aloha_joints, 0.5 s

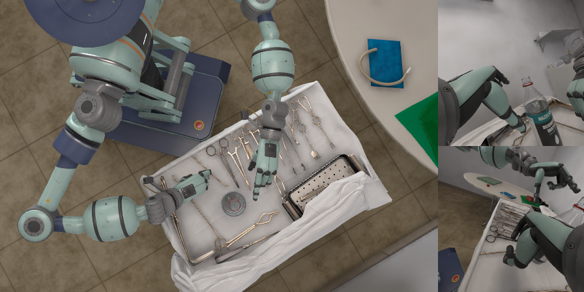R joints 109 110 -117 134 104 -43 -14, 345 -323 98, 1 31 -95, 83 53 18, 9, tips 18 29 106, 18 62 107, 6 43 74, -10 40 66. L joints 83 0 -86 73 -49 16 144, 517 -303 217, -8 -71 -70, -26 69 -67, 71, tips 15 12 123, 16 -104 124, 7 -44 74, -10 -41 66. Torso joints 320. Camera 421 -332 1525, -2 8 -100, 97 26 0
[1.446, 0.009, -1.502, 1.280, -0.854, 0.280, 2.509, 0.74, 0.015, 0.012, 0.123, 0.016, -0.104, 0.124, 0.007, -0.044, 0.074, -0.010, -0.041, 0.066, 1.907, 1.924, -2.042, 2.346, 1.815, -0.758, -0.252, 0.09, 0.018, 0.029, 0.106, 0.018, 0.062, 0.107, 0.006, 0.043, 0.074, -0.010, 0.040, 0.066, 0.320]

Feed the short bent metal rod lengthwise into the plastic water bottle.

[1.515, 0.072, -1.684, 1.394, -0.671, 0.027, 2.791, 0.74, 0.015, 0.012, 0.123, 0.015, -0.106, 0.124, 0.007, -0.044, 0.074, -0.010, -0.041, 0.066, 1.847, 1.747, -2.111, 2.369, 1.702, -0.744, -0.427, 0.07, 0.018, 0.032, 0.106, 0.018, 0.062, 0.108, 0.006, 0.044, 0.074, -0.010, 0.040, 0.066, 0.321]
